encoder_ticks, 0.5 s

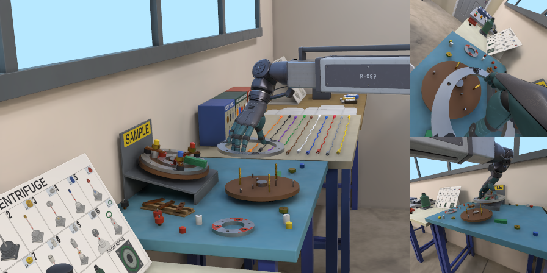R joints 27 88 81 31 -91 -97, 571 -167 974, -1 -10 -99, 35 93 -10, 93, tips 9 -10 120, 21 125 105, 4 128 107, -12 125 107, -31 120 82. Torso joints 700. Base. Camera 249 1480 1369, 27 -94 -21, -96 -27 -4
2357,3053,81,2404,1014,941,93,9,-10,120,21,125,105,4,128,107,-12,125,107,-31,120,82,700,0,0,2048

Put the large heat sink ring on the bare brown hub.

2298,3006,43,2401,1014,888,93,23,-56,79,29,138,93,6,133,104,-28,149,79,-31,121,82,701,0,0,2048
